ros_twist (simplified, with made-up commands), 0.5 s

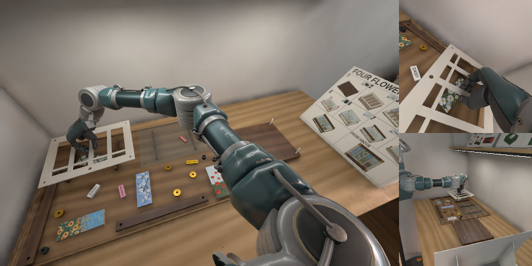R 672 47 88, 0 0 -100, 34 94 0, 11, tips 15 34 125, 25 59 126, 6 61 125, -10 41 59, -21 40 54. Base. Head -38 46. Camera 119 -51 565, 54 -43 -72, -61 -79 0

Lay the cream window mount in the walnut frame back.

twist: {linear: {x: -0.105, y: -0.189, z: 0.065}, angular: {x: 0.00, y: 0.02, z: 0.00}}
gripper: {position: 0.000}
thumb: {thumb_x: 0.000, thumb_y: 0.000, thumb_z: 0.000}
index: {index_x: 0.000, index_y: 0.000, index_z: 0.000}
middle: {middle_x: 0.000, middle_y: 0.000, middle_z: 0.000}
ring: {ring_x: 0.000, ring_y: 0.000, ring_z: 0.000}
little: {little_x: 0.000, little_y: 0.000, little_z: 0.000}
cmd_vel: {linear: {x: 0.000, y: 0.000}, angular: {z: 0.000}}
head: {pan: 0.00, tilt: 0.00}
